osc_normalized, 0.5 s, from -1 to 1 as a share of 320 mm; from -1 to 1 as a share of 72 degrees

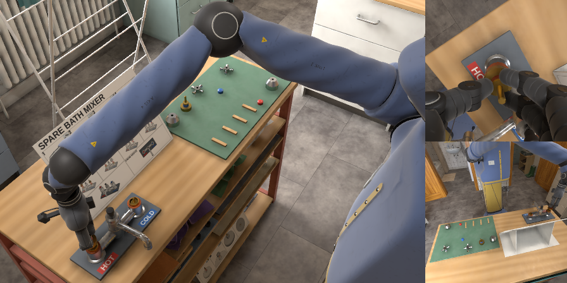R 778 321 131, 0 0 -100, 77 -64 0, 7, tips 0 -15 175, 15 13 177, -15 15 177. Base. Camera 175 694 1192, 33 -58 -74, -88 -48 -1

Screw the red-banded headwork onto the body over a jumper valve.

[-0.004, -0.005, -0.002, -0.003, -0.008, 0.000, 1.00, 0.000, -0.004, 0.002, 0.000, 0.000, 0.000, 0.000, -0.004, -0.003, 0.000, 0.000, 0.000]
